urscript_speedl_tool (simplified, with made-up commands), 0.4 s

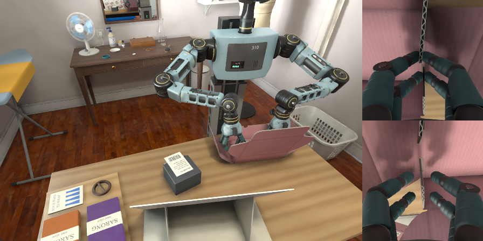R 219 672 692, 13 97 -20, 98 -10 15, 24, tips 19 -20 131, 19 20 131, -19 19 131, -19 -20 131. L 441 692 764, 1 100 -6, 99 0 13, 0, tips 18 4 131, 19 -10 131, -19 -5 130, -19 9 130. Base. Camera 1520, -1 60 80, 100 2 0

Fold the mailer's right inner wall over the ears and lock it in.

right: speedl(in_tool([0.039, -0.001, -0.065, 0.00, -0.42, -0.04]), a=5)
right: rq_move(200)
right: set_thumb([0.000, 0.000, 0.000])
right: set_index([0.000, 0.000, 0.000])
right: set_middle([0.000, 0.000, 0.000])
right: set_ring([0.000, 0.000, 0.000])
left: speedl(in_tool([0.004, 0.001, 0.045, -0.01, -0.41, 0.00]), a=5)
left: rq_move(255)
left: set_thumb([0.000, 0.000, 0.000])
left: set_index([0.000, 0.000, 0.000])
left: set_middle([0.000, 0.000, 0.000])
left: set_ring([0.000, 0.000, 0.000])
set_base([0.000, 0.000, 0.000])
